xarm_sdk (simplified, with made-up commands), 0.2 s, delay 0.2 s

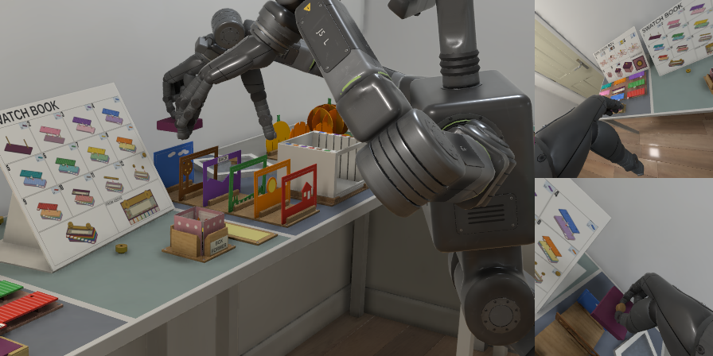R 602 -439 982, 1 -1 -100, 97 -26 1, 4, tips 15 34 124, 15 61 126, 6 44 64, -10 41 57, -21 40 52. L 409 293 1112, 0 0 -100, -100 0 0, 96, tips 15 12 123, 21 -106 124, 4 -106 125, -13 -107 122, -28 -104 102. Base. Camera 270 1505 1384, 7 -96 -27, -100 -7 2
right.set_servo_cartesian([601.7, -439.4, 981.5, 179.3, 0.2, 75.2])
right.set_gripper_position(31)
right.move_thumb(15.1, 34.2, 124.2)
right.move_index(15.4, 61.5, 125.5)
right.move_middle(6.3, 44.1, 64.1)
right.move_ring(-9.6, 40.6, 57.2)
right.move_little(-21.4, 40.1, 51.9)
left.set_servo_cartesian([409.4, 292.8, 1112.0, 179.9, 0.0, -90.0])
left.set_gripper_position(850)
left.move_thumb(15.1, 12.0, 123.1)
left.move_index(21.1, -105.7, 124.2)
left.move_middle(4.0, -106.2, 125.3)
left.move_ring(-12.5, -106.9, 121.5)
left.move_little(-28.1, -104.4, 102.2)
base.move(0.0, 0.0, 0.0)

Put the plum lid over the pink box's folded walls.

right.set_servo_cartesian([548.1, -342.2, 979.4, 179.9, -0.1, 74.6])
right.set_gripper_position(0)
right.move_thumb(16.2, 45.4, 120.8)
right.move_index(17.1, 51.0, 121.9)
right.move_middle(6.3, 44.6, 62.9)
right.move_ring(-10.1, 42.4, 56.0)
right.move_little(-21.4, 41.1, 51.0)
left.set_servo_cartesian([409.6, 293.2, 1111.5, 179.9, 0.0, -90.0])
base.move(0.3, 0.2, 0.0)
